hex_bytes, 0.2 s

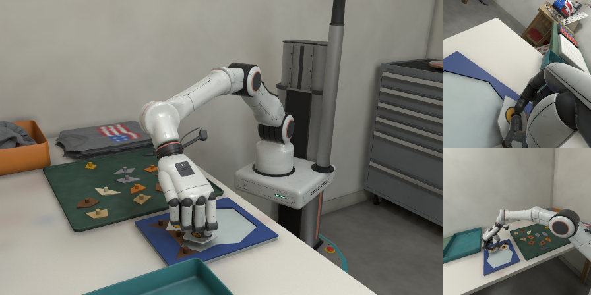R -52 543 875, 3 100 -5, 53 -6 -85, 0, tips 25 52 154, 26 81 157, 10 63 91, -14 60 82, -31 59 74. Base. Camera 575, 0 35 94, 100 -1 0

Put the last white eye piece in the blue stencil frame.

7FE7FF80E800800800FFF800800800800800800800800800800800800800800800800800800
